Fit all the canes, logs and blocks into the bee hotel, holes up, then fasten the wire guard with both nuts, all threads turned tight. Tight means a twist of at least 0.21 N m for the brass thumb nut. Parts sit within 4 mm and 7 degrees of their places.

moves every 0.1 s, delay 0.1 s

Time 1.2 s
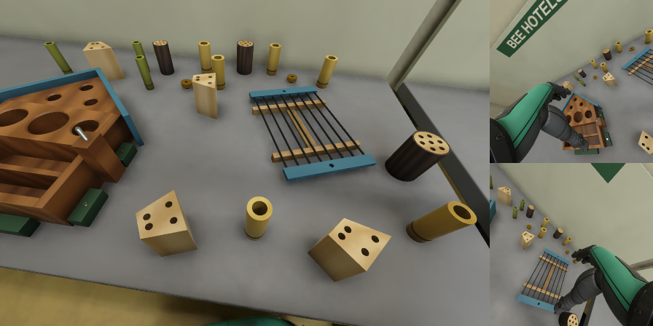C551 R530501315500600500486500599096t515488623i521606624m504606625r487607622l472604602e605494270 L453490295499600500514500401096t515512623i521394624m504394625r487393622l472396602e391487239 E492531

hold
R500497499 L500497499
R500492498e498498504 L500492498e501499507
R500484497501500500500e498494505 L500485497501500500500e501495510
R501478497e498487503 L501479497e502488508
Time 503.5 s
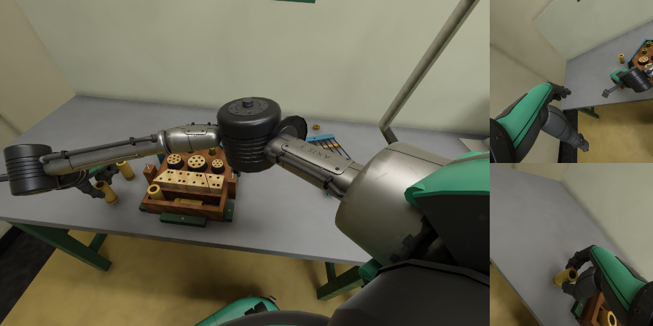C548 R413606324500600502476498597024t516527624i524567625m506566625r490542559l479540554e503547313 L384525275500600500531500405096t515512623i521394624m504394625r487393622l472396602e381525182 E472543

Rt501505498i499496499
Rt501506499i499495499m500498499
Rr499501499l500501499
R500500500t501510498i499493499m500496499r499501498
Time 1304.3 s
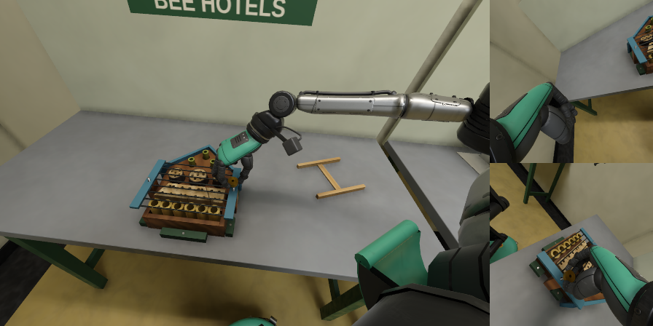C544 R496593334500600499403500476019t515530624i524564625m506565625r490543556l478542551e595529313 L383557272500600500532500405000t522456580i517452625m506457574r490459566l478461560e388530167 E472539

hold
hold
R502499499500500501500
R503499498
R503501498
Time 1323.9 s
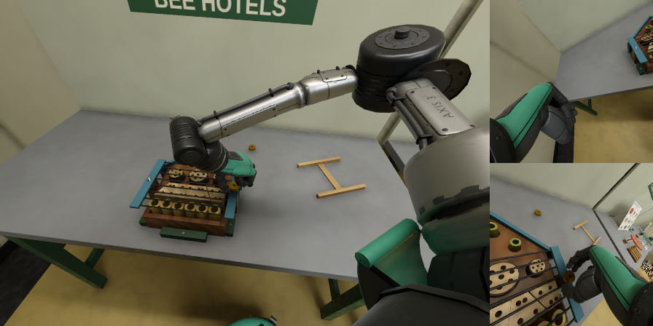C544 R497598334500600499576500565034t515522624i523571626m506572625r490540564l479540557e554521329 L383557272500600500532500405000t522456580i517452625m506457574r490459566l478461560e388529166 E472539

R501500499501437500500r500500502
R500499499500437500500
R500499499500437500500e569518476 Le500500499
R500499500500438500500l501499501
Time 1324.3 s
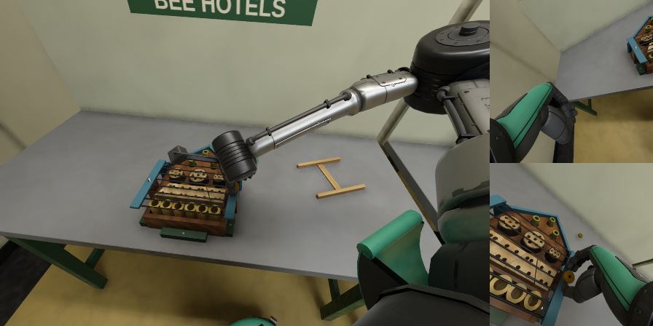C544 R496598334501600499499501600034t515522624i523571626m506572625r490540566l478540559e572518324 L383557272500600500532500405000t522456580i517452625m506457574r490459566l478461560e388529166 E472539

R502500500501441501500
R501499500501447501500
R501499500500453501500
R500499501500456501500
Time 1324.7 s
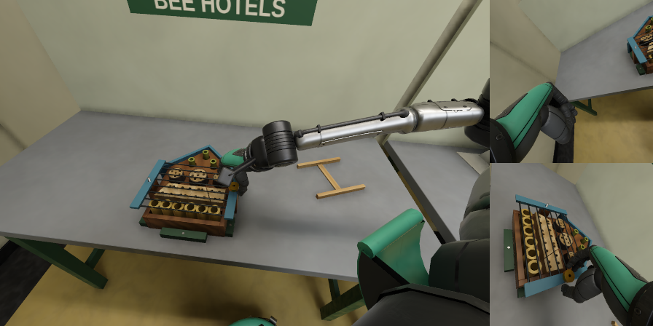C544 R496598333502600500428501569034t515522624i523571626m506572625r490540566l479539560e595526313 L382557272500600500532500405000t522456580i517452625m506457574r490459566l478461560e388529166 E472539

R500500501500458501500
R500499501500460501500
R500499501500461501500e495503504
R500499500500459500500
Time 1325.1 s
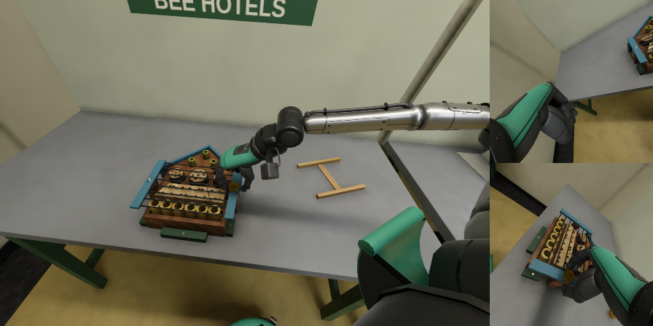C544 R497598333501600501402501518034t515522624i523571626m506572625r490540566l479539560e599528309 L383557272500600500532500405000t522456580i517452625m506457574r490459566l478461560e388529166 E472539

R500500500500456500500
R499499500500453501500
R499500499500448500500
R499500498500442500500
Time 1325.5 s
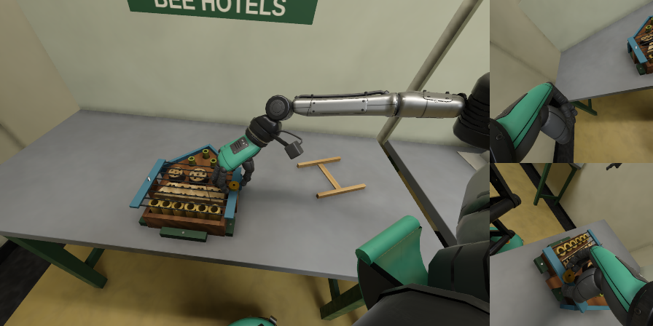C544 R497597333500600501410500457034t515522624i523571626m506572625r490540566l479539560e593528314 L383557272500600500532500405000t522456580i517452625m506457574r490459566l478461560e388529166 E472539

R499499499500438500500e451498527
R499500499500436500500
R500500499500436499500e446497520
R501501499500437499500
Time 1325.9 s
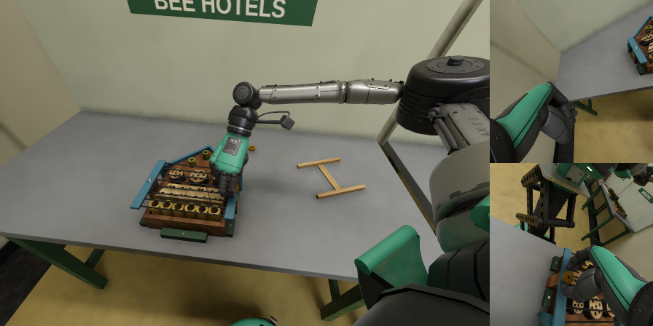C544 R496598333499600500474500403034t515522624i523571626m506572625r490540566l479539560e575528324 L383557272500600500532500405000t522456580i517452625m506457574r490459566l478461560e388529166 E472539

R501500500501437499500e454495510
R501500500501438499500t500501500i500497500m500498500
R501500500501456499500t500505500i500494500m500495500
R501500500501480499500i500494500m500495500
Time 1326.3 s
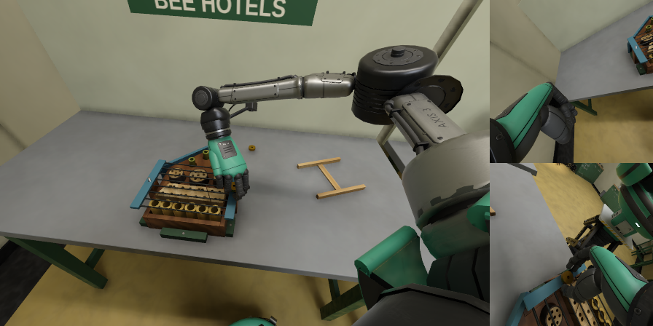C544 R497598333499600499556500417033t515523624i523570626m506571626r490540566l479539560e557527329 L383557272500600500532500405000t522456580i517452625m506457574r490459566l478461560e388529166 E472539

Rt500504500i500494500m500495500
Rt500499500i500494500m500495500
Ri500494500m500495500
Ri500498500m500494500
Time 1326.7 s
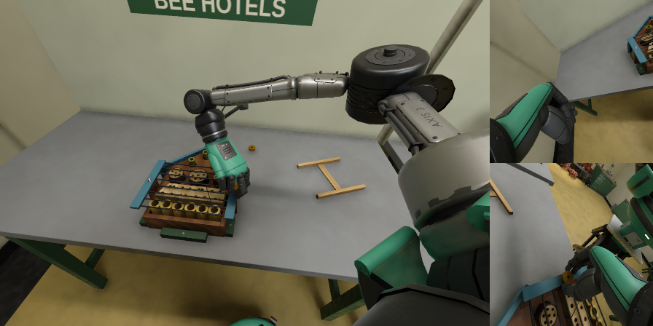C544 R497598333499600499563500423024t515524625i524563626m506564626r490540566l479539560e554527329 L383557272500600500532500405000t522456580i517452625m506457574r490459566l478461560e388529166 E472539

Ri500499499m500494500
Rm500494500
Rt500504499i500496499m500498499
Rt501512498i499492498m500495497r500500498l500501498
Rt502520495i498489497m500492495r500500497l500500497
R500500501500501500500t502518496l501500497
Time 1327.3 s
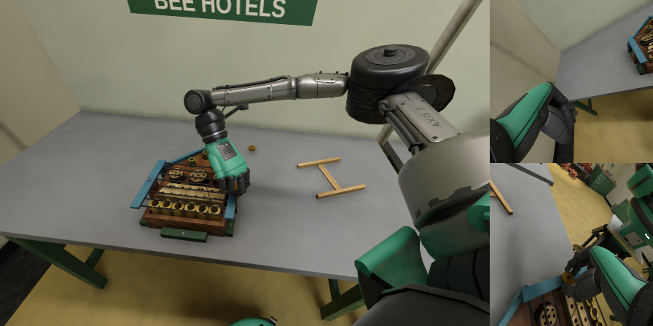C544 R497598333499600500563500422021t515524624i524561626m506559626r490540566l479539559e554527329 L383557272500600500532500405000t522456580i517452625m506457574r490459566l478461560e388529166 E472539

R500500501500520500500t501515496m499493497r500500497l501500497e509499499
R500500500500544500500t501517496i498489497m499492497r500500497
R500499501500559500500t503519495i498488496m499491496l500500498e537502494
R500499501499563501500t505521494i498487496r500500497l500500498
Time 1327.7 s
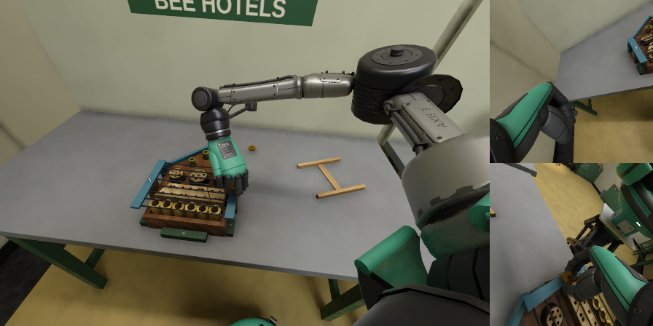C544 R497598333500600500539500408019t513526624i524561626m506558625r490540562l479539556e558527329 L383557272500600500532500405000t522456580i517452625m506457574r490459566l478461560e388529167 E472539

R500500501500564501500l500501498e549501486
R501500501500564501500r500501497l500501498
R502499501500564501500t506520494i497487495l500501498
R502500501499563501500e550501473
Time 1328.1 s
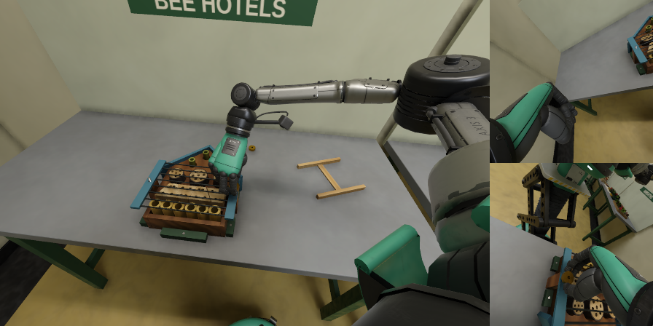C544 R496598333500600501454501411018t512527624i524561626m506559625r490540559l479540553e577528324 L383558272500600500532500405000t522456580i517452625m506457574r490459566l478461560e388529166 E472539

R502500501499558501500t507520494m500490495r500501499l500501499
R502499500500551501500
R502499499500547501500
R503500499500544500500r499501499l500501499
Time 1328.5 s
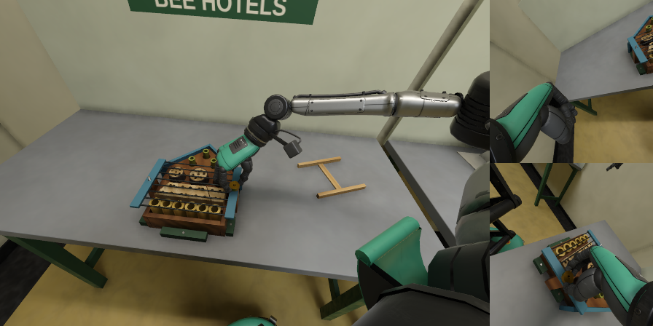C544 R496597334501600501404501472018t513527624i524562626m506559625r490541557l478541552e594528314 L383557272500600500532500405000t522456580i517452625m506457574r490459566l478461560e388529166 E472539

R503500498500542500500
R502500498500541500500
R501500498500542500500
R501500498500543500500
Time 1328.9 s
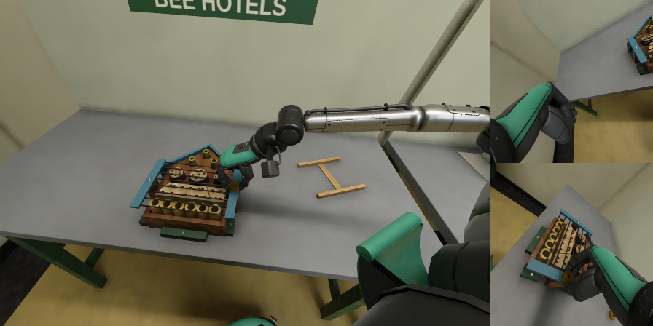C544 R497597334501600500405501531018t514528624i524562626m506559625r490542556l478542551e600529309 L383557272500600500532500405000t522456580i517452625m506457574r490459566l478461560e388529166 E472539

R501500498500545500500
R500500498500551500500t505519495i498484495m500490496r500501499e472493523
R500500498500557500500
R499500498500561500500e445492535
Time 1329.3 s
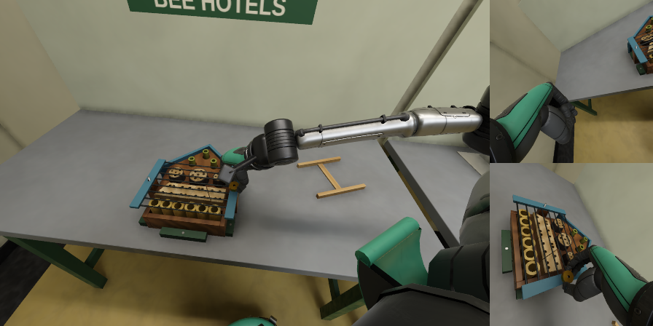C544 R497598334501600499442501582018t514527624i524562626m506559625r490542556l478542551e594529313 L383557272500600500532500405000t522456580i517452625m506457574r490459566l478461560e388529166 E472539

R499500498500563500500e437495533 Le500502500
R499500498500563500500
R498500498500563499500t505517495i497489496m499493497e439506520
R498500498499563499500t502507499i499496499m500498499e444497513
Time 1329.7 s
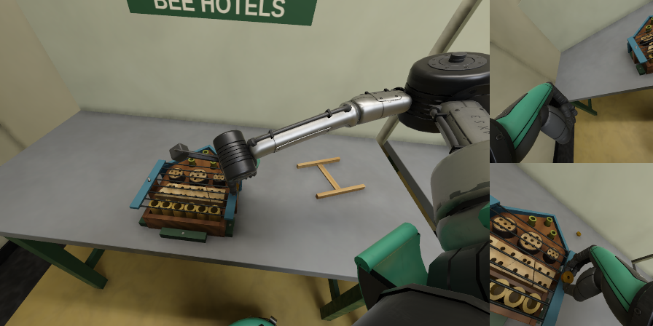C544 R497598334499600499525501597018t513526624i525560626m506558625r490543556l478542551e572527326 L383557272500600500532499405000t522456580i517452625m506457574r490459566l478461560e388529166 E472539

R497500498499561499500t501500500i500501500m500501500e449481507
R497500499500542499500t501499500i500501500e465479502
Rt502498500i500502500m500501500 Le500501499
R499499499500504500500t501497500i500502500m500500499
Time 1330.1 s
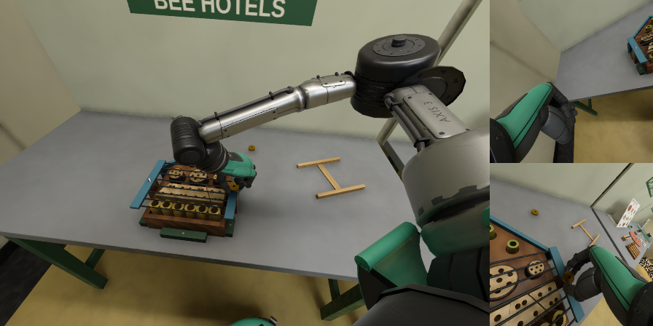C544 R497598334500600500586500552022t512525624i525562626m506562626r490543556l478542551e554523329 L383558272500600500532500405000t522456580i517452625m506457574r490459566l478461560e388529166 E472539

Rt501495500i500506500m500503499r500500501l500500501
Rt501495500i499510499m500509499r500498504l500498504
Rt501498500i499507499m500509499r500497505l501497504
Rt501501500i499503499m500505499r500498506l501499503
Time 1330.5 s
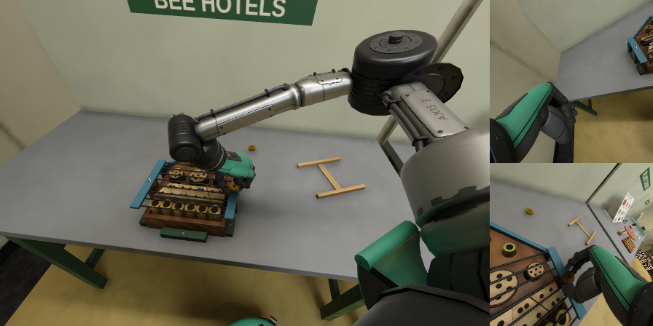C544 R497598334500600500587500549032t514521624i525568626m506567625r490542557l478542552e553523329 L383557272500600500532500405000t522456580i517452625m506457574r490459566l478461560e388529166 E472539

Rm500501500l501498503
Rl501498503
R500500500500497500500r500500502l501499503
R500500500500478500500r500500502e508492498
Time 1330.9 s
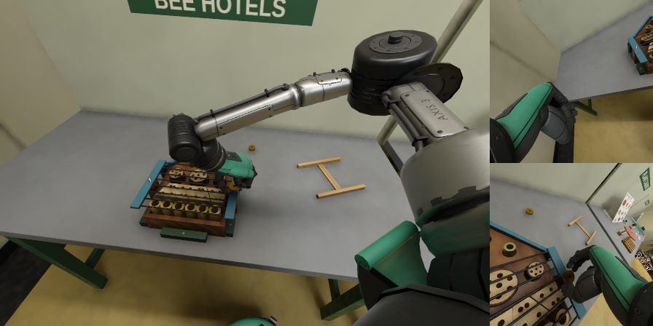C544 R497598334500600500587500549035t515522624i524571625m506572625r490540563l479538556e553523329 L383557272500600500532500405000t522456580i517452625m506457574r490459566l478461560e388529166 E472539

R500500501500455500500r500500502
R501499500501440500500r500500502l500500501
R501499500501437500500l500500501e549491487
R501499499500437500500
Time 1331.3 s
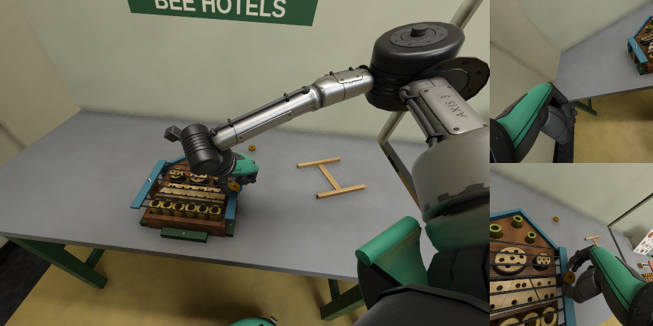C544 R497598334500600499551500586035t515522624i524571625m506572625r490540565l479539558e562520327 L383557272500600500532500405000t522456580i517452625m506457574r490459566l478461560e388529166 E472539

R500500499500437500500e566512476
R500500499501438500500
R501500500501441501500
R501498500501447501500
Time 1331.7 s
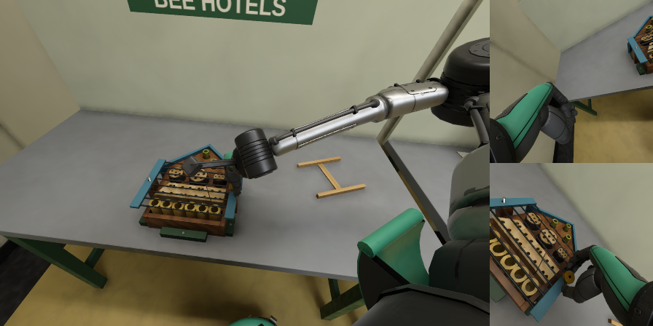C544 R497598333502600499467501594035t515522624i524571625m506572625r490540566l479539559e586522319 L383557272500600500532499405000t522456580i517452625m506457574r490459566l478461560e388529166 E472539

R501499500500453501500e528509479
R500500500500456500500
R500500501500458501500
R500500501499460501500e503507498 Le500500499
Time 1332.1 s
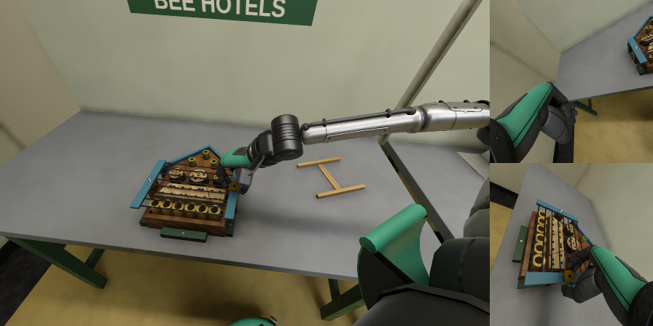C544 R497598333502600501414501551035t515522624i524571625m506572625r490540566l479539559e598526310 L382557272500600500532500405000t522456580i517452625m506457574r490459566l478461560e388529167 E472539

R500499501499461501500
R500499500500459500500
R499499500501456500500
R499499499500454500500
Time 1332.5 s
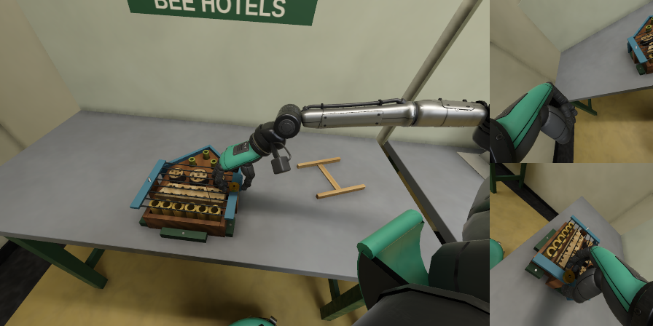C544 R497598333501600501400501497035t515522624i524571625m506572625r490540566l479539559e597528311 L383557272500600500532500405000t522456580i517452625m506457574r490459566l478461560e388529166 E472539

R499500499499448500500
R500500499499441500500
R499500499500437501500e451499527
R499499499500437501500
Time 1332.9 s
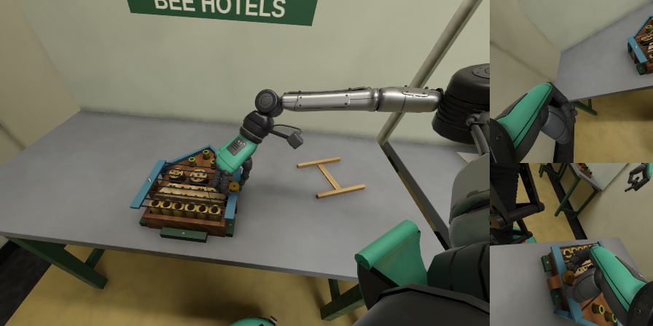C544 R497598333501600501427501431035t515522624i524571625m506572625r490540566l479539559e585528320 L383557272500600500532500405000t522456580i517452625m506457574r490459566l478461560e388529166 E472539

R500499500500437500500
R501500499501437499500e449498515
R501500500501436499500
R501500500501438499500t500502500i500499500m500499500e460493506
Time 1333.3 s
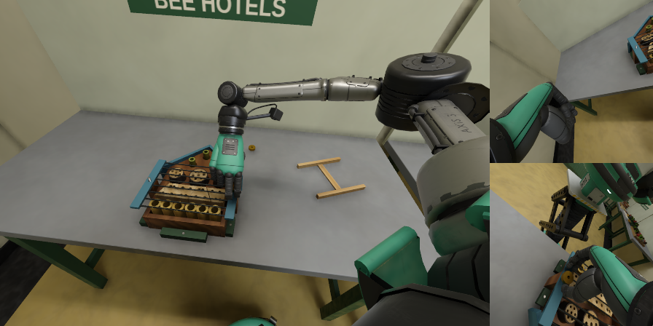C544 R497598333498600500507500400035t515522624i524571625m506572625r490540566l479539559e565528328 L383557272500600500532500405000t522456580i517452625m506457574r490459566l478461560e388529166 E472539

R500501500501457499500t500505500i500496500m500495500
R501500500501480499500
Rt500504500i500496500m500495500
Rt500499500i500496500m500495500
